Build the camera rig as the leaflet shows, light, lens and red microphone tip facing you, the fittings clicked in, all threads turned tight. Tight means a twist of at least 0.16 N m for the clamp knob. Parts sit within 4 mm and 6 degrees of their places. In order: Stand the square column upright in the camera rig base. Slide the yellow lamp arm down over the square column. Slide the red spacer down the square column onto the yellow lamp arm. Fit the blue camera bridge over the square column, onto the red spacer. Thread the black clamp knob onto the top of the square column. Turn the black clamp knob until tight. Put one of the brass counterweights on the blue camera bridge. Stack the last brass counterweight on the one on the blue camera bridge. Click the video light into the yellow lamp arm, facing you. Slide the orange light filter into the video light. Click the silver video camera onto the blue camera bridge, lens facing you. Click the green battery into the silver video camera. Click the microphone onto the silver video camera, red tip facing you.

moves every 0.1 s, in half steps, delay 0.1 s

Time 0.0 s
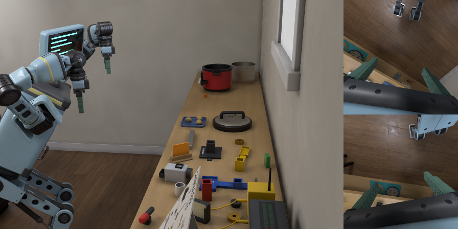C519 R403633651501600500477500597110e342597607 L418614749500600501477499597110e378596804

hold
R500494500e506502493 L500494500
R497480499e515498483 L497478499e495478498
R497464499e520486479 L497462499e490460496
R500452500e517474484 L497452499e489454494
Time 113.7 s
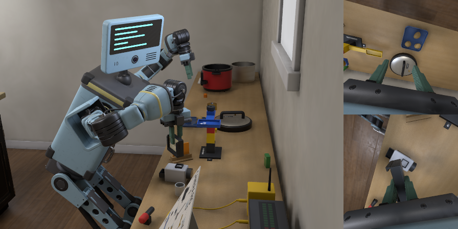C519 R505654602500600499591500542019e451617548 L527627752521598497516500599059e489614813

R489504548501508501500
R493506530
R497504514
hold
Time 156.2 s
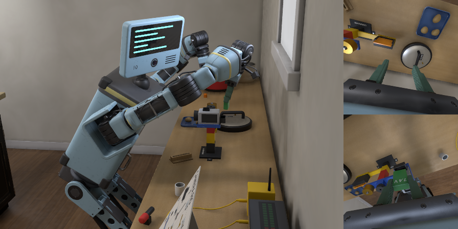C519 R559624635475597507473500404035e515597588 L550627731521598496517500599059e511614793

R490528499500484500500
R497522500
R501516501
R501508501
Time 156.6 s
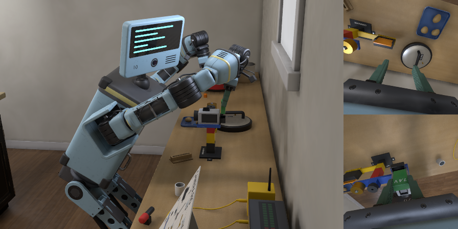C519 R557629635474597504483500401035e515598585 L550627731521598496517500599059e511614793

R500504500
hold
hold
hold
R499506504
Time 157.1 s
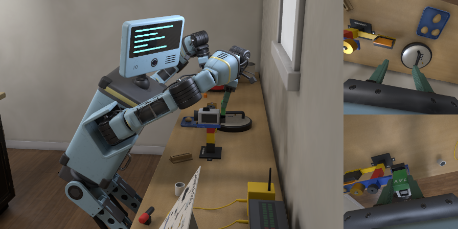C519 R557630635474597504483500401035e515599584 L550627731521598496517500599059e511614793

R497512506499498501500
R497516506
R499518504
R500518500
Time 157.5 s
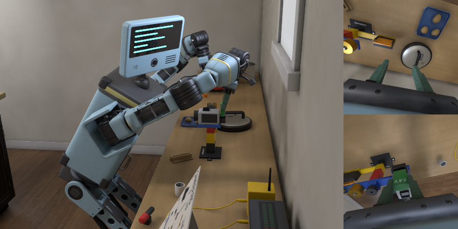C519 R557632636474596503484499401035e516600584 L550627731521598496517500599059e511614793

R500516500
R500514500
R500514500e499500496
R500512500
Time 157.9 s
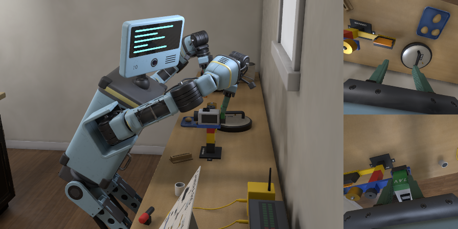C519 R557636636474596503484499401035e516602583 L550627731521598496517500599059e511614793

R500510503
hold
hold
hold
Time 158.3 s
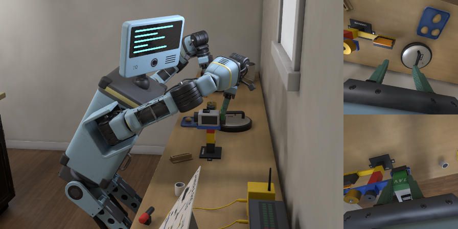C519 R557638636474596503484499401035e516602583 L550627731521598496517500599059e511614793

R499514499508500497500
R499524496516500496500
R499524496513500499500
R500520503507500501500
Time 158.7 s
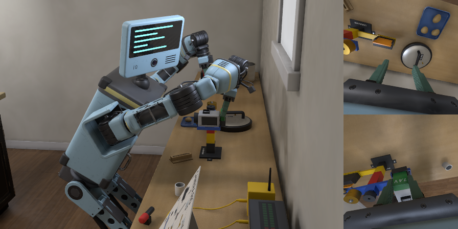C519 R556640635476597509484505401035e516603579 L549627731521598496517500599059e511614793

R500516503
R500518503503500500500
hold
hold
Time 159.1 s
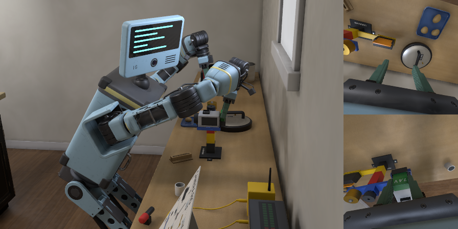C519 R556641635476596511484507402035e516605576 L549627731521598496517500599059e511614793

hold
hold
R500510506
R500504506497500500500
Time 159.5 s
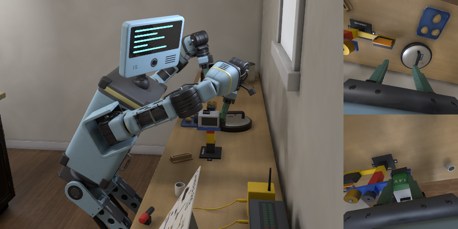C519 R557641635475596511484508402035e516605576 L549627731521598496517500599059e511614793

R501500504
R501498504497500500500
R500494506494500500500
R500490506493500501500
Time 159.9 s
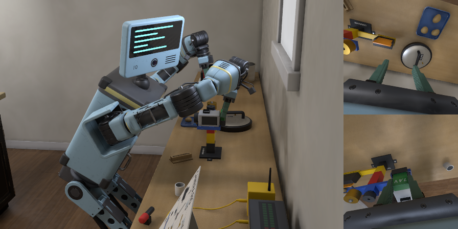C519 R557640635475596509484505401035e516604578 L550627731521598496517500599059e511614793

R501488504492500503500
R501490504493500501500
R500492503497502500500
hold
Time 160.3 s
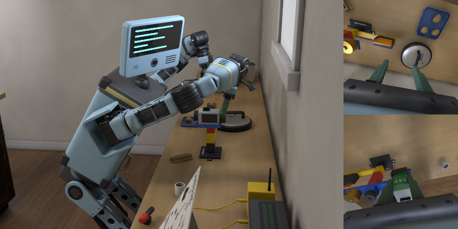C519 R557638637474597503484499401035e516603582 L550627731521598496517500599059e511614793

R501496499499500501500
hold
hold
hold
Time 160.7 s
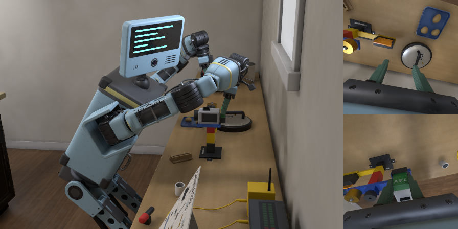C519 R557638637474596502484498401035e517602583 L550627731521598496517500599059e511614793

R500502497503500500500e496494496
R500504497504500499515e496496490
hold
R500502500
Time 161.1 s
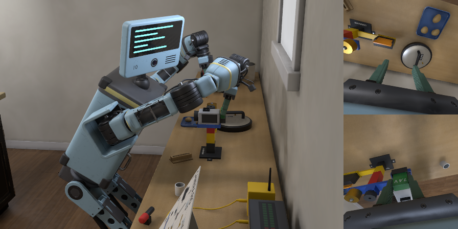C519 R557638636474596504484500401036e516602582 L550627731521598496517500599059e511614793

hold
R500498500
R503484500501500501500
R507468499
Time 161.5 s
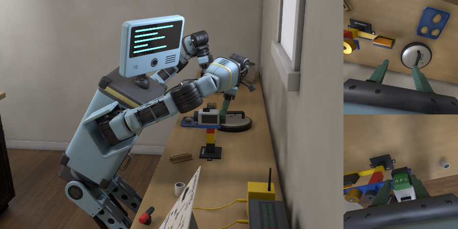C519 R557638636474596504484500401050e516602582 L550627731521598496517500599059e511614793

R510452493
R504446484499504499491
R477464455499518496500e472476452
R449492426499534496500e449484393
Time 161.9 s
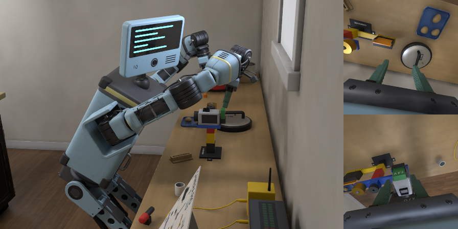C519 R558628634475597505481500402041e515599585 L550627731521598496517500599059e511614793

R432516407499544493500e435496367
R426530407497548494500e424510367
R425540408497550494500e415516378
R426544410496550496500e409522390
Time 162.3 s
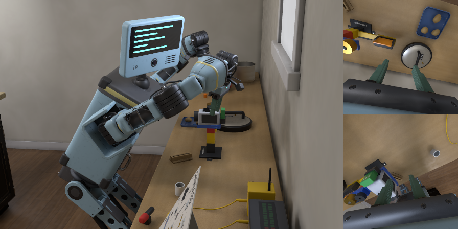C519 R545631616481598510455501411041e502598559 L550627731521598496517500599059e511614793

R426546410496548496500
R426546410496548496500e411556408
R429550410494548497500e409566418
R429550410494548497500e408572431
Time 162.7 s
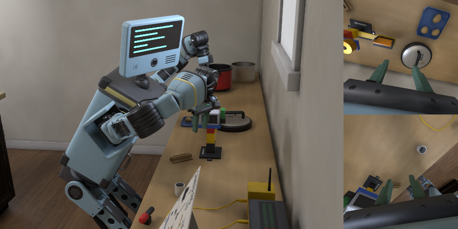C519 R527642594491599513422501437041e482606536 L550627731520598496517500599059e511614793

R429548410493548499500e401572441
R429550410493548499500
R429550410493548499500
R429548410493548499500
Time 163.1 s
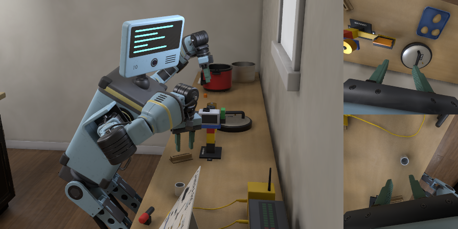C519 R512653574497599511405501470041e460621523 L550627731521598496517500599059e511614793

R429548410492546500500
R428550408493546501500
R428550408493548501500
R429550410493548501500e385544524
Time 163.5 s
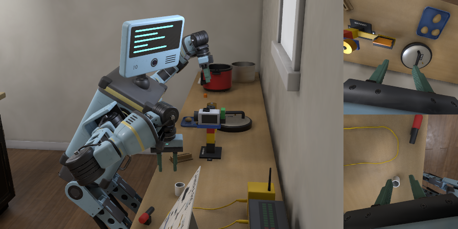C519 R496663554501600506400500506041e434637520 L550627731521598496517500599059e511614793

R435550418494544503500e393518531
R441548426494540503500e404498534
R456544445494530503500e425486533
R472542463496520501500e451480524
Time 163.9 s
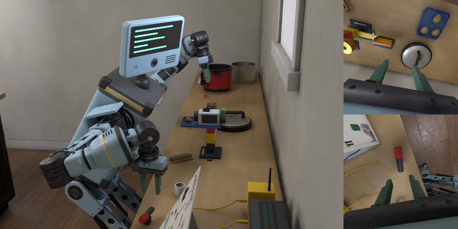C519 R482674536500600502407500537041e410643527 L550627731521598496517500599059e511614793

R486536480497510500500e475490514
R496526493e490496507
R501516499
R501510501
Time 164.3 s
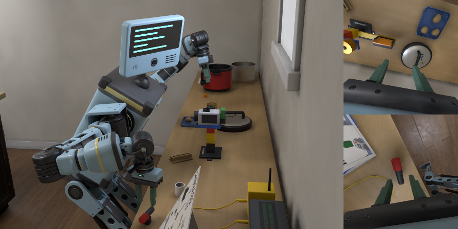C519 R479681533500600500410500543041e403640531 L550627731521598496517500599059e511614793

hold
hold
hold
R501512496
R503524492
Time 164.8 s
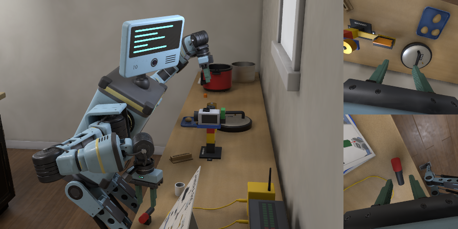C519 R479682533500600500410500543041e403640531 L550627731521598496517500599059e511614793

R501536490501502501500
R501542493
R500540497
R500534500
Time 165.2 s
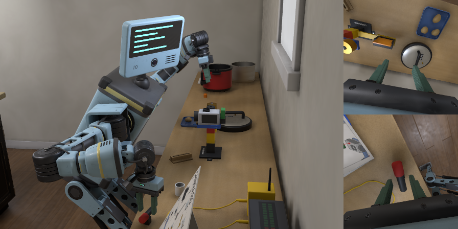C519 R480689531499600500410499543041e403640531 L550627731521598496517500599059e511614793

R500526500
R500516500
R500508500
hold
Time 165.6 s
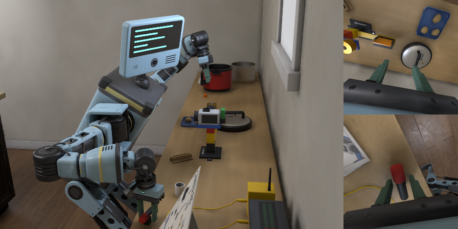C519 R480695531500600500410499543041e402639531 L550627731521598496517500599059e511614793

hold
R500500500500500500469
hold
hold
hold
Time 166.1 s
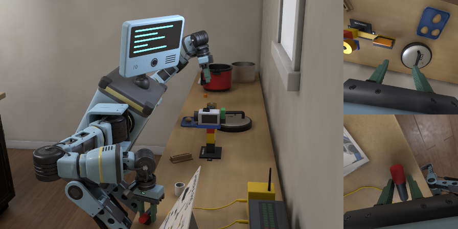C519 R480696531500600500410500543026e402639531 L550627731521598496517500599059e511614793

hold
hold
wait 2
R501482501500502500500e497508500
R503464506500506500500e499508499
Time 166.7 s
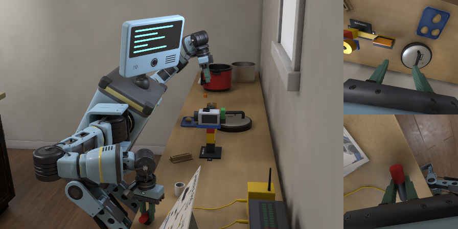C519 R480696531500600500410500543020e402639531 L550627731521598496517500599059e511614793

R513444524500522500500e518504490
R525428545500536500500e535496482
R538422566499546501500e562494469
R547424583500552503500e589494462
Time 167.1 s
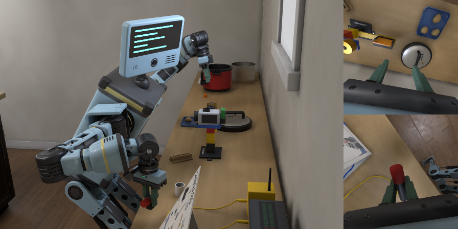C519 R483682538500600500421500561020e406640529 L550627731520598497517500599059e511614793

R552426592500556500500
R554432596500556500500
R555434600500556500500
R557436602500556500500
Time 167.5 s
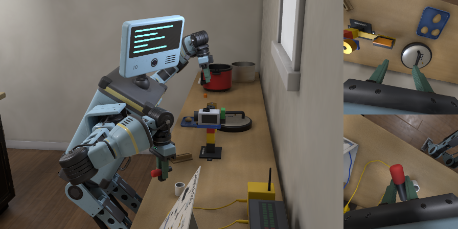C519 R493668556500600499447501585020e429637521 L550627731521598497517500599059e511614793

R558438600503556500500e651464507
R558440600501556499500e646450524
R557440602500558500500e640440541
R558442603500554500500e620426552
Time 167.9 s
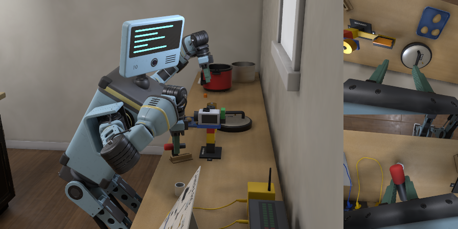C519 R507652581500600499491501600020e462629522 L550627731521598497517500599059e511614793

R559442602501538499500e605422565
R559440602501522499500
R558440603
R558442603
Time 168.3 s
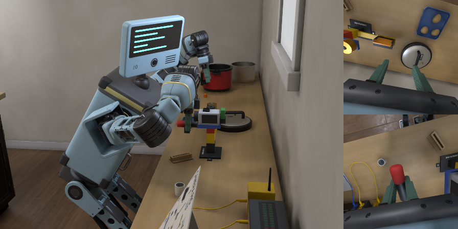C519 R520639603499600499516501599020e487613536 L550627731521598497517500599059e511614793

R557442602
R557442599e557446599
R554450593
R548460585
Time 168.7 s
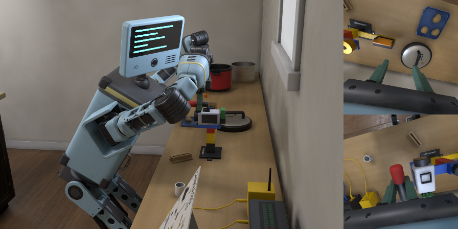C519 R533627626499600500516501599020e503602557 L550627731521598497517500599059e511614793

R538480566
R528502548
R516516524
R506520506
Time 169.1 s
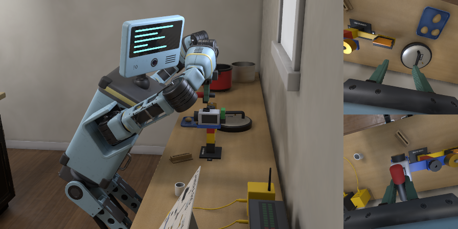C519 R540624639499600500516501599020e510597573 L550627731521598496517500599059e511614793

R501516499
R500510497
R500504500
hold
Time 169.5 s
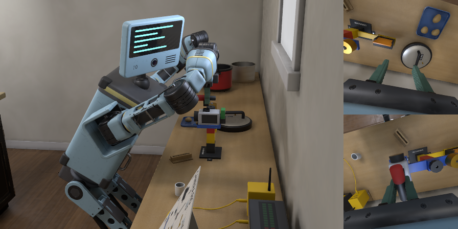C519 R540627639500600500516500599020e511599573 L550627731521598496517500599059e511614793

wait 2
R500506497
R500514497
R500518497
R501518499
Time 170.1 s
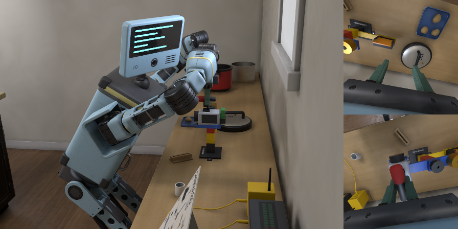C519 R540628639500600500516500599020e511600572 L550627731521598496517500599059e511614793

R501516499
R500512500
R500508500
R500506500
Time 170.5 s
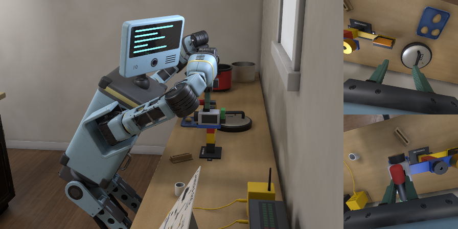C519 R541632639500600500516500599020e512602571 L550627731521598496517500599059e511614793

R500504500
hold
hold
R499504499504500499500
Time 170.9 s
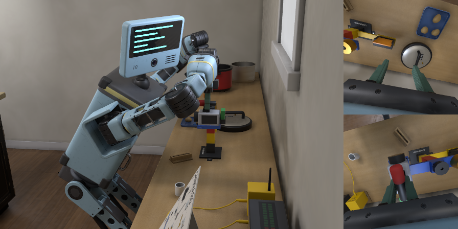C519 R540633638500600500516500599020e512602571 L550627731521598496517500599059e511614793

R499508496508500497500
R499518496510500499500e493510476
R499528496508500500500
R500530497506500500500
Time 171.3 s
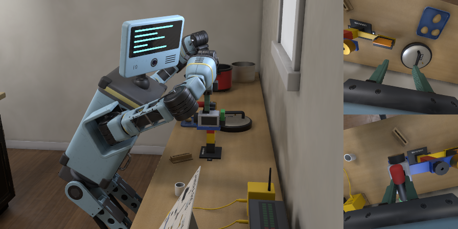C519 R540634637501600506516494598020e511603567 L549627731521598496517500599059e511614793

R501534501504500501500
R501538501503500500500
R503542503501500501500
R503542503
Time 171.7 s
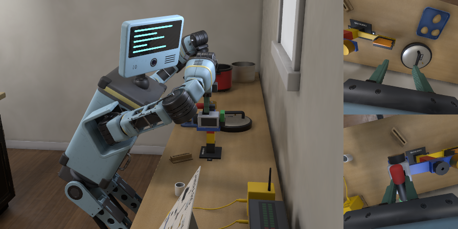C519 R540635637503599510516490598020e510605564 L549627731521598496517500599059e511614793

R503540506
R504530510
R504520513494498503500
R504508513494500503500
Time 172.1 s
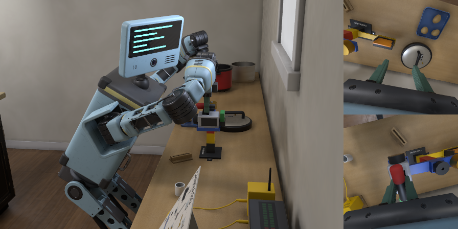C519 R540635637503600510516490598020e510605564 L549627731521598497517500599059e511614793

R503500514494500503500
R501496513492500503500
R501494510492500503500
R501492507492500503500
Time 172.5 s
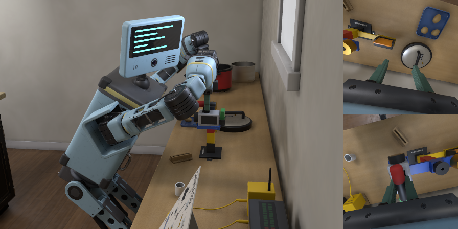C519 R540633638501600504516496599020e511603569 L550627731521598496517500599059e511614793

R501492507492500503500
hold
R500498503
R499498501500500500500
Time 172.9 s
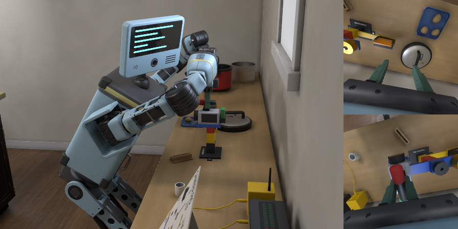C519 R541632640500600499516501599020e512601572 L550627731521598496517500599059e511614793

hold
hold
hold
R500504497503500500500
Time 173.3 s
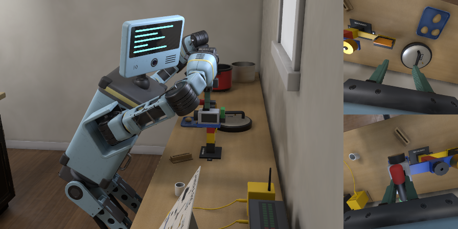C519 R541632640500600498516502599020e512601573 L550627731521598496517500599059e511614793

R500506497506500500515
R500506497
hold
hold
